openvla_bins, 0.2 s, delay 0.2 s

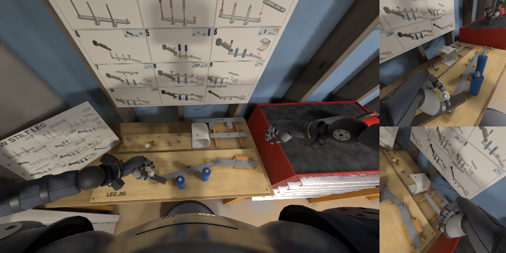R 348 58 545, -9 60 79, -47 -73 50, 3, tips 15 38 125, 21 56 125, 4 56 125, -13 57 122, -28 58 109. L -178 208 569, 41 65 65, -39 76 -52, 12, tips 15 -28 124, 16 -65 125, 7 -45 62, -10 -43 56, -22 -42 51. Base. Camera 724, 0 -59 -80

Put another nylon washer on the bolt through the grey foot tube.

128 128 128 128 128 128 9 128 128 128 128 128 128 128 128 128 128 128 128 128 128 128 128 136 139 128 128 128 0 128 128 128 128 128 128 128 128 128 128 128 128 128 128 128 128 128 128
